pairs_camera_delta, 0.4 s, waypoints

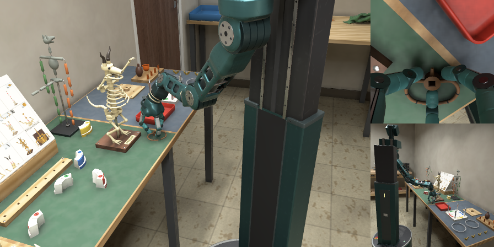R -130 35 1544, 5 87 50, 99 0 -10, 31, tips 0 -23 152, 20 12 153, -21 12 152. Base. Camera 1592, -4 -87 -50

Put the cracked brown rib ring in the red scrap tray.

position x=+0 y=+0 z=+0 rotation rx=-0.1 ry=+0.6 rz=+0.6 grip=-13 thumb thumb_x=+0 thumb_y=+8 thumb_z=+0 index index_x=-7 index_y=-4 index_z=+0 middle middle_x=+3 middle_y=-2 middle_z=+1 | base forward=+0 left=+0 turn_left=+0.0
